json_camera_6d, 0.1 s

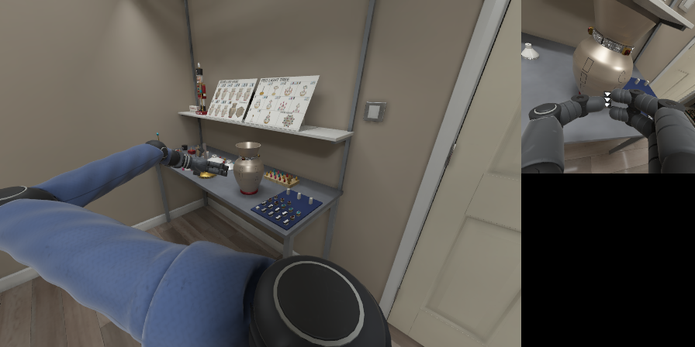R -176 -10 1006, 82 22 52, 53 2 -85, 6, tips 0 -16 159, 15 13 160, -15 13 160. Base. Head -72 22. Camera 1284, 0 -92 -38
{"arm": {"position": [-0.176, -0.010, 1.006], "rotation": [0.199, -0.975, 0.097, 0.530, 0.024, -0.847], "gripper": 0.006, "thumb": [0.000, -0.016, 0.159], "index": [0.015, 0.013, 0.160], "middle": [-0.015, 0.013, 0.160]}, "base": [0.000, 0.000, 0.000], "head": [-1.260, 0.390]}

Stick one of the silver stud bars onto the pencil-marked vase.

{"arm": {"position": [-0.192, -0.048, 1.036], "rotation": [0.197, -0.975, -0.107, 0.414, 0.182, -0.892], "gripper": 0.000, "thumb": [0.000, -0.009, 0.156], "index": [0.015, 0.008, 0.158], "middle": [-0.015, 0.007, 0.157]}, "base": [0.000, 0.000, 0.000], "head": [-1.258, 0.390]}
